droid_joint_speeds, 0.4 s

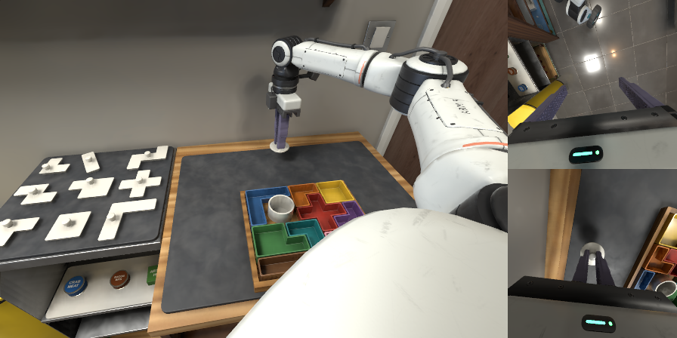R joints 99 70 -100 67 93 -89 -60, 475 -563 80, 1 -1 -100, -84 55 -1, 16. L joints 11 112 -11 123 -72 79 -110, 323 416 127, 0 0 -100, -68 73 0, 128. Torso joints 360. Base. Head -48 40. Camera 127 -63 479, 52 -57 -64, -74 -67 0

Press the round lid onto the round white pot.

[0.09, 0.42, 0.14, 1.10, -0.05, -0.19, 0.55, 1.00, 0.00, 0.00, 0.00, 0.00, 0.00, 0.00, 0.00, 0.00, -0.001, 0.000, 0.000, 0.000, 0.00, 0.00]
